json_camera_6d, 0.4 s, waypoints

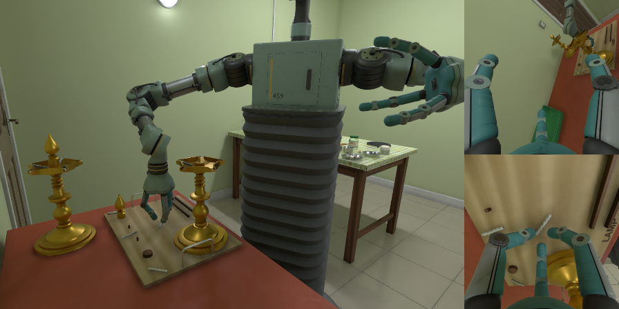R -228 198 852, -1 97 26, 100 0 5, 24, tips 0 -20 146, 17 10 147, -17 10 147. L 268 -117 483, -98 5 19, 20 20 96, 142, tips 0 82 147, 71 -41 147, -71 -41 147. Base. Camera 459, 1 -97 -25
{"right": {"position": [-0.228, 0.198, 0.852], "rotation": [-0.054, -0.261, 0.964, 0.999, -0.004, 0.054], "gripper": 0.024, "thumb": [0.000, -0.020, 0.146], "index": [0.017, 0.010, 0.147], "middle": [-0.017, 0.010, 0.147]}, "left": {"position": [0.268, -0.117, 0.483], "rotation": [-0.010, -0.979, 0.202, 0.195, 0.196, 0.961], "gripper": 0.142, "thumb": [0.000, 0.082, 0.147], "index": [0.071, -0.041, 0.147], "middle": [-0.071, -0.041, 0.147]}, "base": [0.000, 0.000, 0.000]}

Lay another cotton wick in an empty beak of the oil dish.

{"right": {"position": [-0.227, 0.222, 0.860], "rotation": [-0.002, -0.253, 0.967, 1.000, 0.008, 0.005], "gripper": 0.025, "thumb": [0.000, -0.020, 0.146], "index": [0.017, 0.010, 0.146], "middle": [-0.017, 0.010, 0.147]}, "left": {"position": [0.268, -0.117, 0.483], "rotation": [-0.010, -0.979, 0.203, 0.195, 0.197, 0.961], "gripper": 0.142, "thumb": [0.000, 0.082, 0.147], "index": [0.071, -0.041, 0.147], "middle": [-0.071, -0.041, 0.147]}, "base": [0.000, 0.000, 0.000]}
